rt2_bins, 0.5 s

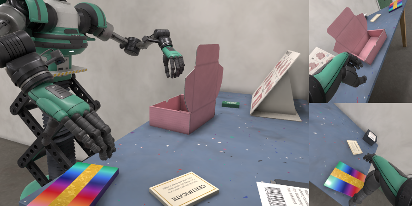R 578 -561 878, 1 5 -100, 100 9 2, 96, tips 14 -27 115, 21 120 115, 3 121 116, -13 121 113, -28 118 91. L 525 163 930, 7 -5 -100, -75 65 -9, 30, tips 15 -24 125, 21 -69 126, 4 -70 125, -12 -69 121, -28 -71 109. Base. Camera 890 -914 1089, -37 89 -25, 92 38 1

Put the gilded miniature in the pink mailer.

0 126 127 105 129 126 136 0 128 128 128 128 128 128 128 128 128 128 128 128 128 128 128 128 128 128 128 128 128 176 128 128 128 128 128 128 128 128 128 128 128 128 128 128 128 128 128 128
